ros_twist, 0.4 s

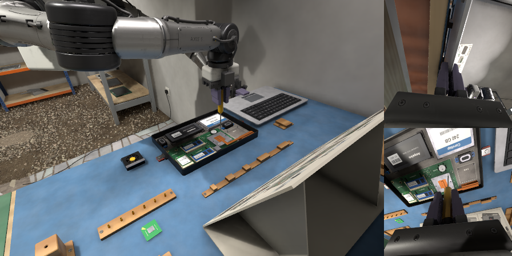R 574 -98 139, 1 1 -100, 76 65 1, 16. L 639 231 12, 75 -66 0, 0 0 100, 5. Base. Camera 659 -672 406, -26 80 -54, 96 26 -7

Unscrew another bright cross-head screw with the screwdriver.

right_twist: {linear: {x: 0.009, y: 0.002, z: 0.002}, angular: {x: 0.00, y: 0.01, z: -2.25}}
right_gripper: {position: 0.000}
left_twist: {linear: {x: 0.000, y: 0.000, z: 0.000}, angular: {x: 0.00, y: 0.00, z: 0.00}}
left_gripper: {position: 0.000}
cmd_vel: {linear: {x: 0.000, y: 0.000}, angular: {z: 0.000}}
